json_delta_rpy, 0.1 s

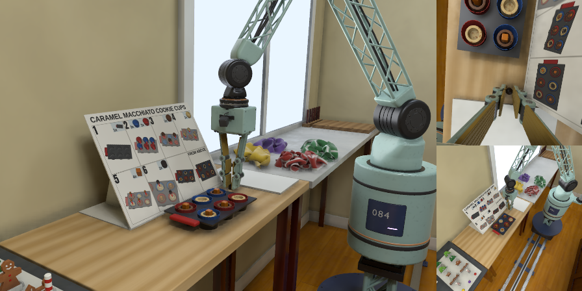R 506 -425 29, 0 0 -100, -3 -100 0, 18. Base. Camera 1518 131 397, -84 -50 -21, -52 85 2

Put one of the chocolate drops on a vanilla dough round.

{"arm": {"position": {"x": 0.0, "y": -0.1, "z": 3.2}, "grip": 0.07}}
